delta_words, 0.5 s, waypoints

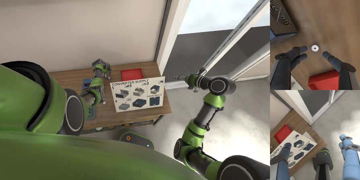R 314 585 343, 9 91 41, 86 14 -49, 126, tips 0 -75 146, 12 74 147, -12 74 147. L -267 908 623, -3 100 -6, 40 7 92, 41, tips 0 30 145, 12 -29 146, -12 -29 146. Base. Camera 1824, 0 89 45, 100 0 0

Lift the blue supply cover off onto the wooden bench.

R right 0i500500500m500500500 L left 31 up 94 near 30 tipaway 10 ccw 7 tipleft 6 open 1t500501500i500500500m500500500 B500500500
